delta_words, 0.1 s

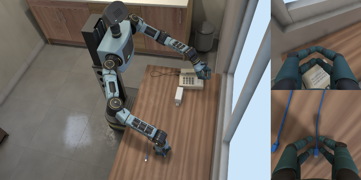R -12 1407 561, 3 100 7, 94 -5 35, 12, tips 19 -14 131, 19 14 131, -19 17 132, -19 -14 130. L 339 1318 1039, 52 71 -48, -68 1 -73, 0, tips 19 6 128, 19 -6 127, -19 -5 128, -19 7 128. Base. Camera 1422, -10 80 59, 99 13 0

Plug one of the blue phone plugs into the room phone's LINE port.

R right 3 down 3 away 2 tipnear 1 tipleft 3 open 1t500500500i500500500m500498499r500498501 L near 1 tipaway 0t500482490i500525483m500525483r500474483 B500500500
